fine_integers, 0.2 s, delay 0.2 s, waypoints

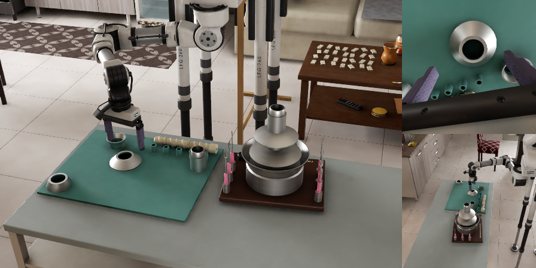R 655 -155 93, 0 1 -100, -19 -98 -1, 110. Base. Camera 1972 572 1024, -80 -29 -53, -32 95 -4
65507,-15464,9278,-31135,3062,36,10967,0,0,0

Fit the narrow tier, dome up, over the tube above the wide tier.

65624,-16507,6812,-31191,3085,61,10967,8,1,0
